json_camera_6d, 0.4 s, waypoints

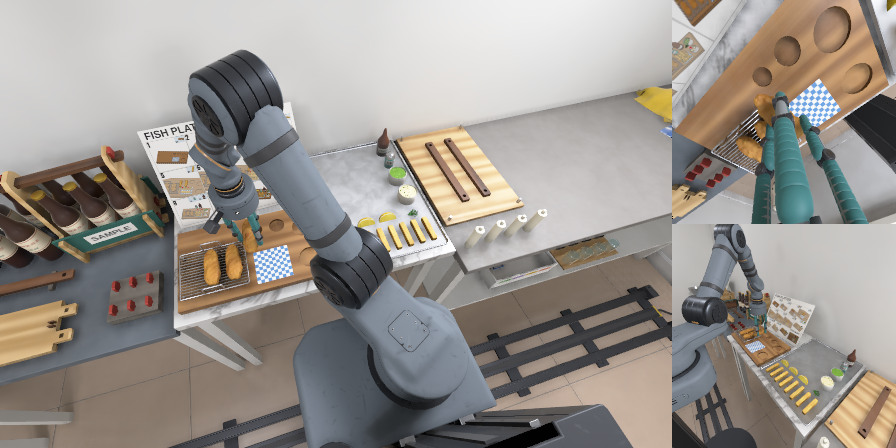R -231 28 829, 1 55 83, 96 -25 16, 49. Base. Camera 803, 0 -55 -84
{"arm": {"position": [-0.231, 0.028, 0.829], "rotation": [-0.292, -0.797, 0.528, 0.956, -0.247, 0.156], "gripper": 0.049}, "base": [0.000, 0.000, 0.000]}

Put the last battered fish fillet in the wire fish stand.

{"arm": {"position": [-0.336, 0.074, 0.787], "rotation": [-0.295, -0.797, 0.527, 0.956, -0.246, 0.163], "gripper": 0.045}, "base": [0.000, 0.000, 0.000]}
